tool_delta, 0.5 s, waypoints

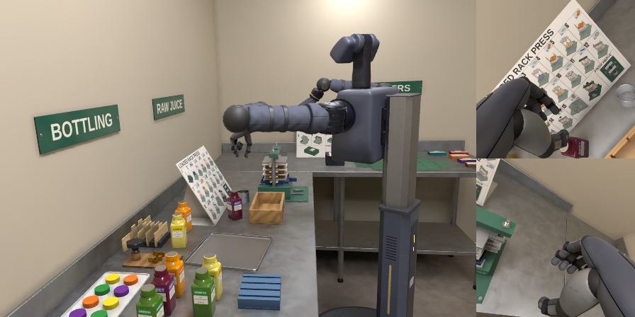R 341 247 2004, 0 100 0, -90 0 43, 52, tips 15 13 124, 21 80 125, 4 80 125, -13 81 122, -27 83 109. L 0 326 1594, 0 100 1, 89 0 -45, 15, tips 15 -26 123, 15 -68 125, 7 -44 73, -10 -40 65, -21 -39 59. Base. Camera 1414, -1 21 98, 100 5 0

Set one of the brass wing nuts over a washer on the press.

R500500500500500500501t500500500r500500500l500500500 L312472530500499429502t500501500i500499500m500500501r500500500l500500501 B500500500
